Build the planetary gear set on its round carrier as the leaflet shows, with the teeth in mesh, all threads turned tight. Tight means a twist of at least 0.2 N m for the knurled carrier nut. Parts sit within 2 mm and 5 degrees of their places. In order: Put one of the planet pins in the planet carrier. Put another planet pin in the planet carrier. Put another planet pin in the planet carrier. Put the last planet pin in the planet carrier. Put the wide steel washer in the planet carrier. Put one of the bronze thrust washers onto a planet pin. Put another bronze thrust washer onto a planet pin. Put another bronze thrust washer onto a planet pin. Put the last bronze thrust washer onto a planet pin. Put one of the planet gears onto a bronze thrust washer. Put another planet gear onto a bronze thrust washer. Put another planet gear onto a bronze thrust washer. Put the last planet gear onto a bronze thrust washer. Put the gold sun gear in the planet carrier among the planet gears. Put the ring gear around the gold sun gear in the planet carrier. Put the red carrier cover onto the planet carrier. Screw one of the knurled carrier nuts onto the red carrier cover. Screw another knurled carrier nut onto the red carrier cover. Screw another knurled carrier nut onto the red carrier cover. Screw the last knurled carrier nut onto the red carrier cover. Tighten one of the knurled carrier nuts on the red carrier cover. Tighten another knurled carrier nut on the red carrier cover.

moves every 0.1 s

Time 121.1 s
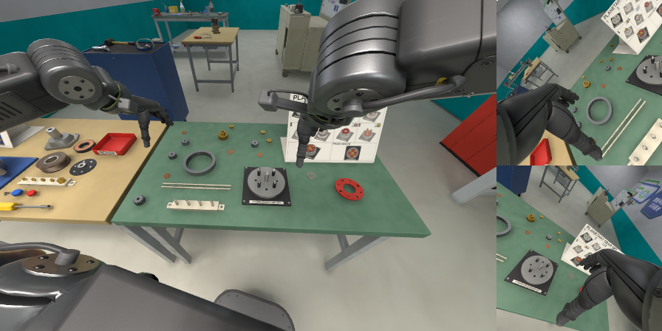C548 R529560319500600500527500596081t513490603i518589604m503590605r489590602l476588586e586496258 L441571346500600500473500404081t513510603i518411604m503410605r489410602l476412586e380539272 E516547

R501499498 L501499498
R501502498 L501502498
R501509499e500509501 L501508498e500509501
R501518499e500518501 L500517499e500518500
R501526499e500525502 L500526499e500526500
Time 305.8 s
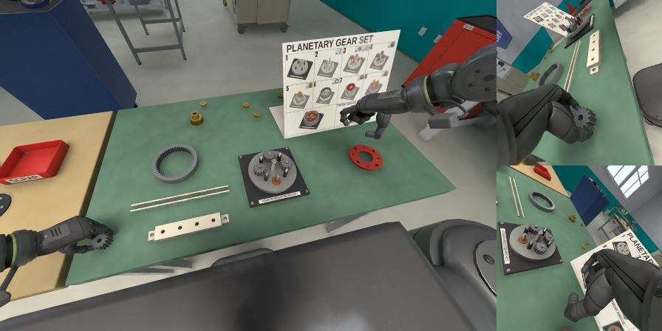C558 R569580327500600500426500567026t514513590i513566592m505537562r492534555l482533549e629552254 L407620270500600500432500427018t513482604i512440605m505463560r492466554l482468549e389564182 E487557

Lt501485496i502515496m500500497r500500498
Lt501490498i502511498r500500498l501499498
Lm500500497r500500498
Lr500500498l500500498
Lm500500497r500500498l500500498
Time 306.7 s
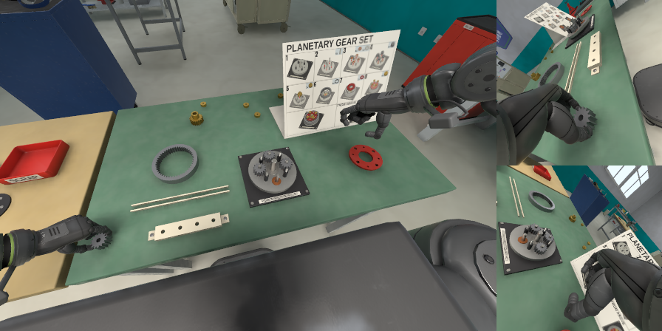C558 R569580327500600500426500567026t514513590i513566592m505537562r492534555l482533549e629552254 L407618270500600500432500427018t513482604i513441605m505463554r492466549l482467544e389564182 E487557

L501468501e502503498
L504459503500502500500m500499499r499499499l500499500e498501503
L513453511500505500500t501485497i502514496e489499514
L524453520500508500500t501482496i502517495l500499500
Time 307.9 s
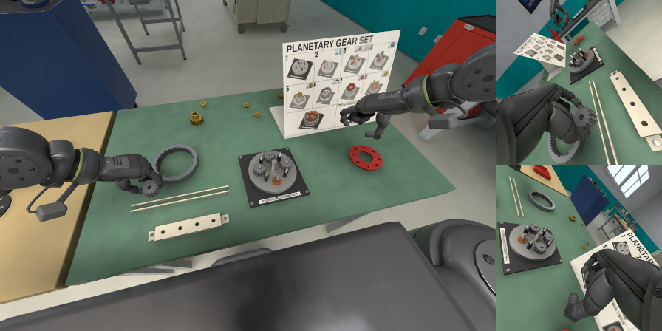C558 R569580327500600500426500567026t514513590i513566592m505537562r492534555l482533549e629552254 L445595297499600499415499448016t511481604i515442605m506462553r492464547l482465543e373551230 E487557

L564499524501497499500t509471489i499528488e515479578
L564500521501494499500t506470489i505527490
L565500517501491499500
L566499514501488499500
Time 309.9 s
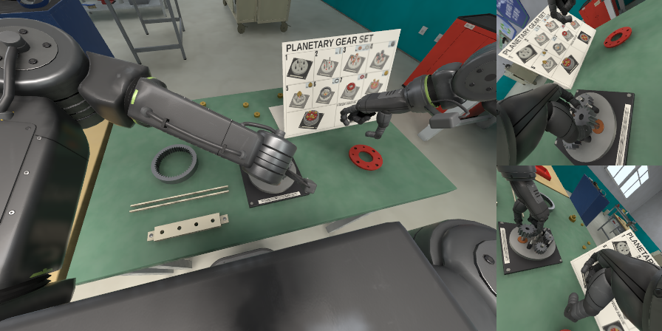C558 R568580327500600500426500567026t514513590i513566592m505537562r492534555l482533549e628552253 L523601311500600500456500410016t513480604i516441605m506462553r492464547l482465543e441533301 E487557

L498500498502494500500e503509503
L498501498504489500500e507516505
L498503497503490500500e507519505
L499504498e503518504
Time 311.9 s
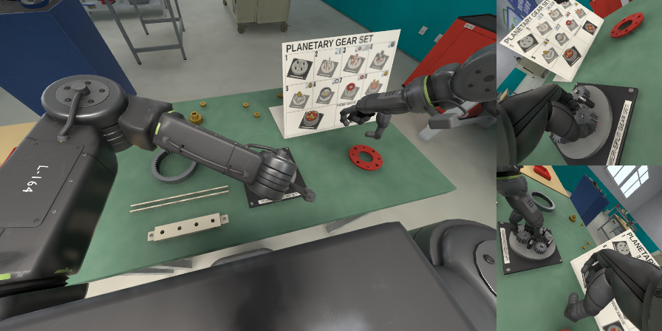C558 R568580327500600500426500567026t514513590i513566592m505537562r492534555l482533549e628552253 L522609311499600503466503406016t519481605i512442605m506462553r492464547l482465543e442549304 E487557

L499499498
hold
L499499498t498471489i505528489
hold
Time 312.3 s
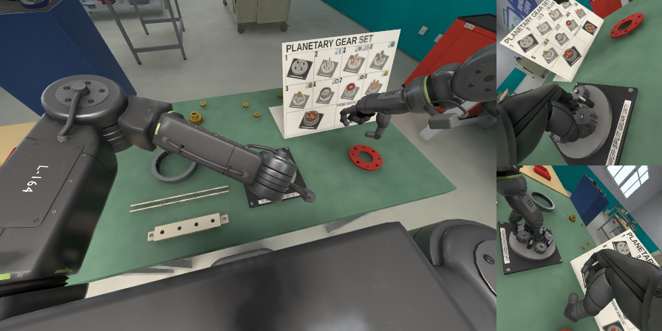C558 R568580327500600500426500567026t514513590i513566592m505537562r492534555l482533549e628552253 L522609310499600503466503406016t517481605i512442605m506462553r492464547l482465543e442549304 E487557

hold
hold
Lt500478493i503522492
Lt500492498i501508498
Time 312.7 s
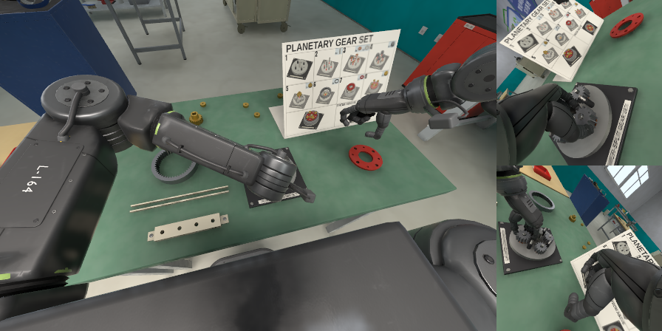C558 R568580327500600500426500567026t514513590i513566592m505537562r492534555l482533549e628552253 L522609310500600503466503406017t516481605i513441605m506462553r492464547l482465543e442549304 E487557

Lt501500500i500499500
Lt500501500
Lt500501500i500499500
Lt500501500i500499500
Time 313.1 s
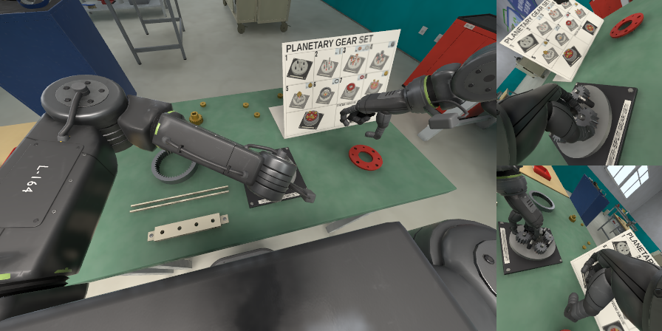C558 R568580327500600500426500567026t514513590i513566592m505537562r492534555l482533549e628552253 L522609310500600503466503406021t516484605i513438606m506462553r492464547l482465543e442549304 E487557

Lt500505500i500496500m500500501r500501501l500501501
Lt498507500i500493500m500501505r500502503l500501503
Lt497505500i500493500m500502506r500501505
Lt497502500i500498500m500501506l501502503
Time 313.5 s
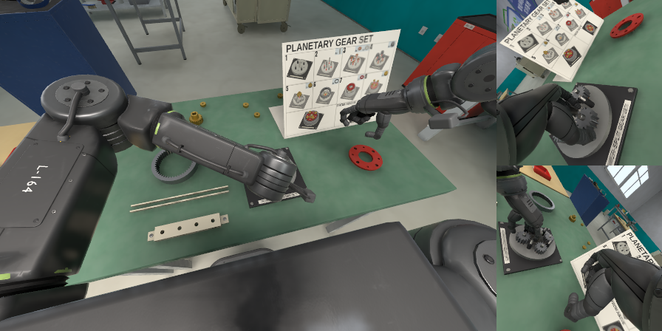C558 R568580327500600500426500567026t514513590i513566592m505537562r492534555l482533549e628552253 L522609310500600503466503406029t514489605i513431606m506464558r492466551l482466546e442549304 E487557

Lt498499500i500501500m500500505r500500502l501501504
Lr500500502
hold
Li500501500r500500502
Lr500500502l500500501
hold
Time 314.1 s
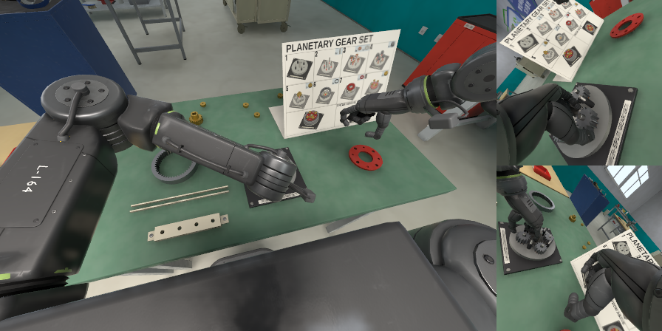C558 R568580327500600500426500567026t514513590i513566592m505537562r492534555l482533549e628552253 L522609310500600503466503406027t513488605i513433606m506463562r492466555l482467550e442549304 E487557

Lt500497500i500503500
Lt500495500i500505500
Li500505500
Lt500495500i500506500
Lt500499500i500502500
Lt500495499i501506499
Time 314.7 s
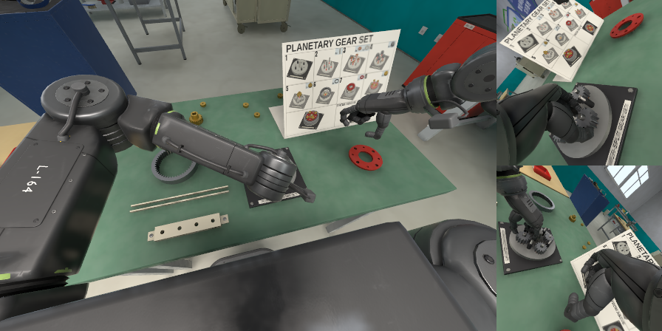C558 R568580327500600500426500567026t514513590i513566592m505537562r492534555l482533549e628552253 L522609310500600503466503406022t513485605i512438606m506463562r492466555l482467550e442549304 E487557

Lt500490498i501510498m500500498r500500498l500500498
Lt501487497i502513497m500500497l501500498
Lr500500498
L499500499500503500500t500488497i501513497m500500497r500500498l501500498e500495499
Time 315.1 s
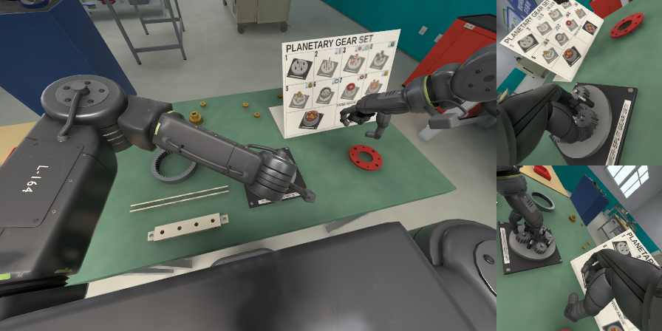C558 R568580327500600500426500567026t514513590i513566592m505537562r492534555l482533549e628552253 L522609310500600503466503406018t513482604i513440605m506463559r492466553l483467548e442549304 E487557

L499499499500507500500t500488498m500500497r500500498e496491499
L499499499500509500500t500492499i500509498r500500498l500500498e497486498
L499499499500509500500i501510498m500500497r500500498l500500498
L499500499500506500500r500500498
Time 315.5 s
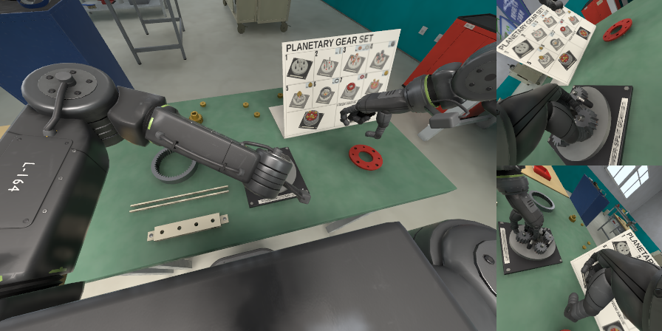C558 R568580327500600500426500567026t514513590i513566592m505537562r492534555l482533549e628552253 L522609311500600503457503410018t513483605i512440605m506463556r492466550l482467546e441545304 E487557

Lt500491498m500500498r500500498l500500498
L499499499500501500500
Lm500499498r500499498l500499498
hold
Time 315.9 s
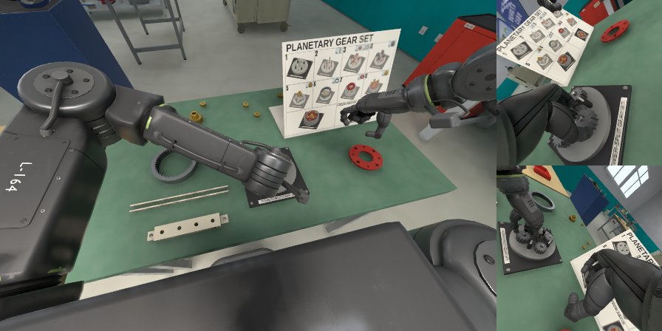C558 R568579327500600500426500567026t514513590i513566592m505537562r492534555l482533549e628552253 L522609310500600503455503411019t513483604i512440605m506463553r492466548l482467544e440545304 E487557

hold
Le504492499
L500500499t499493499i501507499r500499499l500499500
Lt500498500i501502500r500499500l500499500
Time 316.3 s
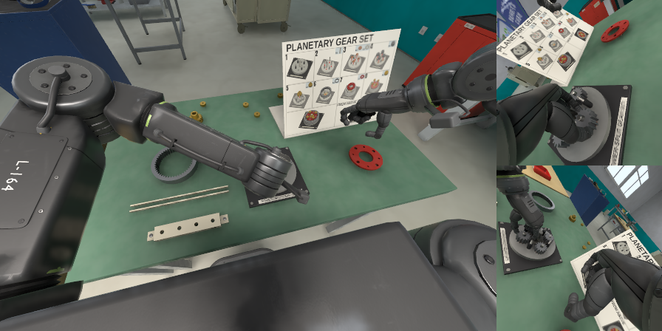C558 R568579327500600500426500567026t514513590i513566592m505537562r492534555l482533549e628552253 L522609311500600503455503411019t513483604i512440605m506462553r492465547l482466543e441543304 E487557

Lt500501500i500499500r500500501l500501500
Lt500501500i500499500r500501501l500501500
Lt500502500i499498500r500501500
Lt500502500i500498500
Lt500505500i500495500m500500502r500500501l500500501
Lm500501505r500501503l501500503
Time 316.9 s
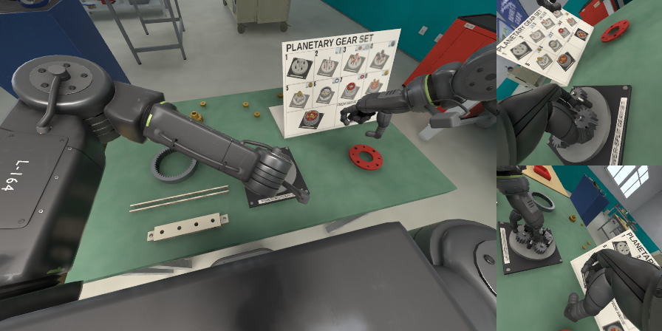C558 R568579327500600500426500567026t514513590i513566592m505537562r492534555l482533549e628552253 L523609311500600503455503411025t513486604i512436605m506462553r492465548l482466543e441543303 E487557

Lt500502500m500502506
L499499499m500501506l501501505
Lm499500505r499499504
Lr499499503
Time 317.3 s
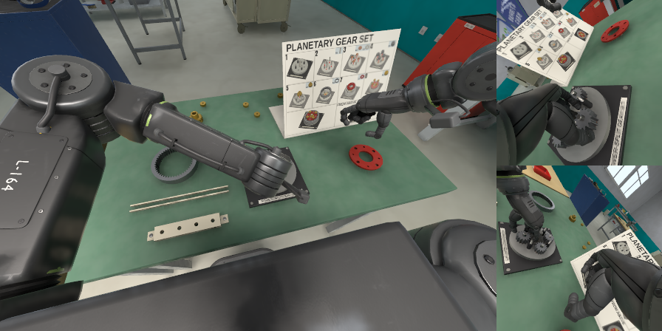C558 R568579327500600500426500567026t514513590i513566592m505537562r492534555l482533549e628552253 L523609311500600503455503411027t513488604i512433605m506464560r492466552l482467548e441543304 E487557

Lr500500503
Lm500500501r500500502l500500501
hold
Lr500500501
L499498499e500497500
L499490499e502488498
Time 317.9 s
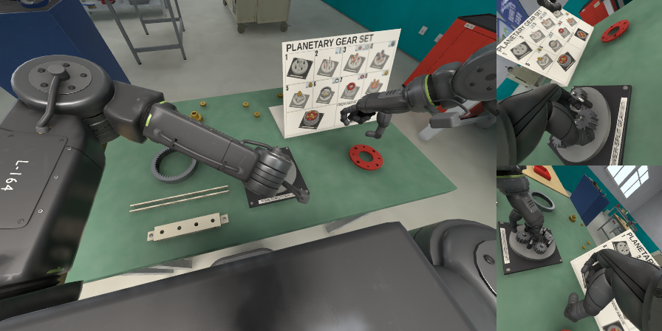C558 R568579327500600500426500567026t514513590i513566592m505537562r492534555l482533549e628552253 L522609311500600503455503411027t513488604i512433605m505464562r492466555l482468550e441543303 E487557

L499481499e501477496
L499472499e500468493
L497468502t500503500i501497500e496469492
L486472512t500508500i501492500e482477491
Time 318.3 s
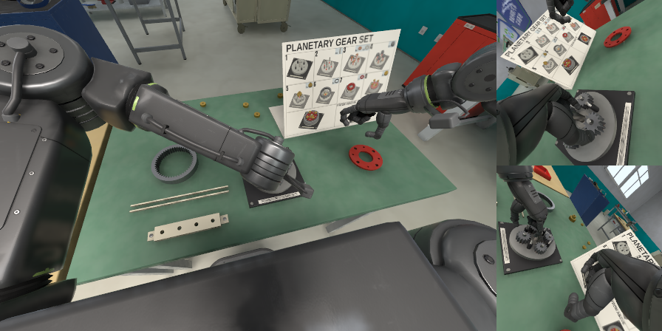C558 R568580327500600500426500567026t514513590i513566592m505537562r492534555l482533549e628552253 L522601311500600503455503411028t513489604i512432605m505464562r492466555l482467550e440533301 E487557

L473479525499499500500t500510500i500490500e468488491
L462489536499498500500e459496490
L457495542498497500500e458502490
L455499544t500502500e460504489
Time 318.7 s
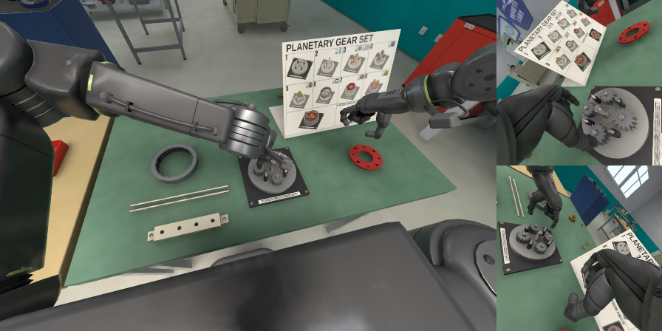C558 R568580327500600500426500567026t514513590i513566592m505537562r492534555l482533549e629552253 L511596322500600502457501410042t513498605i513423606m505464562r492466555l482467550e428531298 E487557

L455499544499498500500e463505488
L454500544499498500500e467506488
L454499544500497500500e470506488
L454499544500497500500e476507490
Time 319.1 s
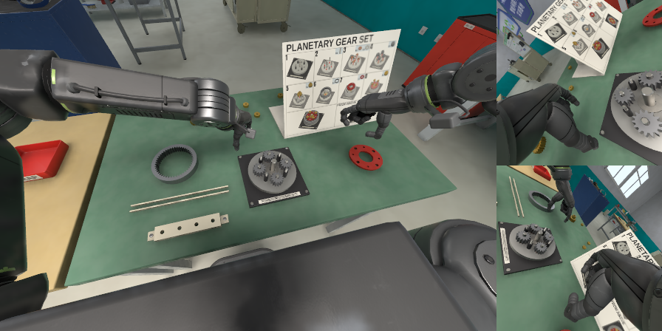C558 R568580327500600500426500567026t514513590i513566592m505537562r492534555l482533549e629552253 L495596338500600500459500409043t513499605i512423605m505464562r492466555l482467550e416533294 E487557

L454499544501497500500e480507491
L454499544e484508493
L454499544501498500500e487509495
L454499544500497500500e491509497
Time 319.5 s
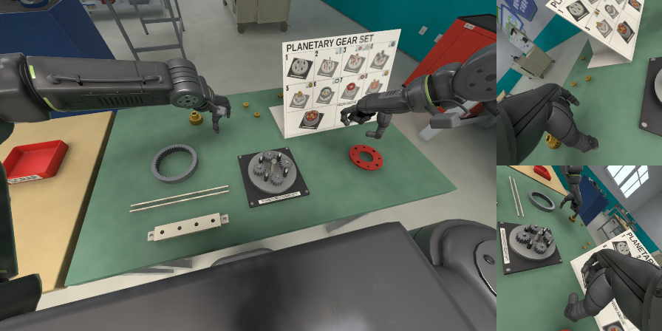C558 R568580327500600500426500567026t514513590i513566592m505537562r492534555l482533549e629552253 L479596354500600500462500408043t513499605i512423605m505464562r492466555l482467550e409535291 E487557

L454500544500497500500
L454500544501497500500
L455499544501497500500
L455501544
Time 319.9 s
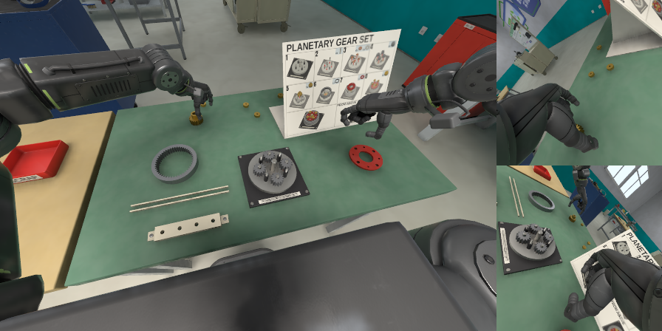C558 R569580327500600500426500567026t514513590i513566592m505537562r492534555l482533549e629552253 L463596370500600499465500406043t513499605i512423605m505464562r492466555l482467550e408540291 E487557

L456505543501498500500
L463517536501498500500
L472529527e513523510
L484534515
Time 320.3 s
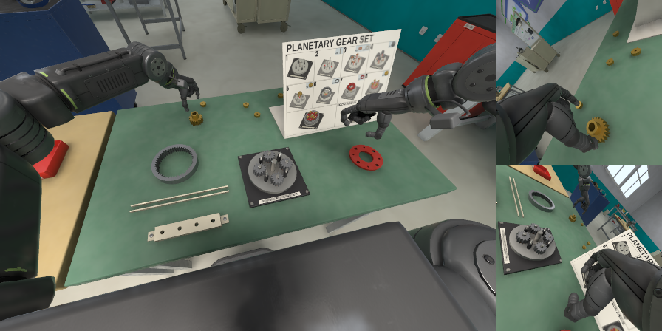C558 R569580327500600500426500567026t514513590i513566592m505537562r492534555l482533549e629552253 L450601384501600499467499406043t513499605i512423605m505464562r492466555l482467550e411548294 E487557

L493529506
L499519500501499501500
hold
hold
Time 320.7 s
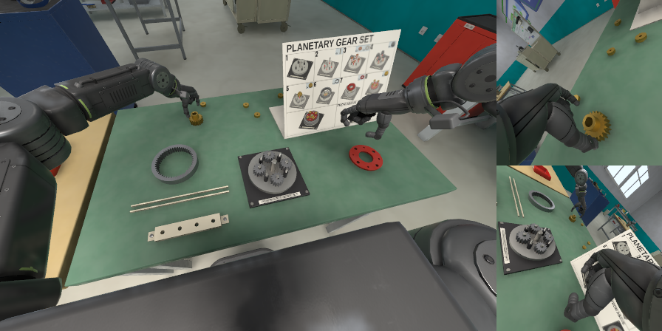C558 R569580327500600500426500567026t514513590i513566592m505537562r492534555l482533549e629552253 L448609385500600500468500405043t513499605i512423605m505464562r492466555l482467550e412552295 E487557

hold
hold
L499504499
L499509498
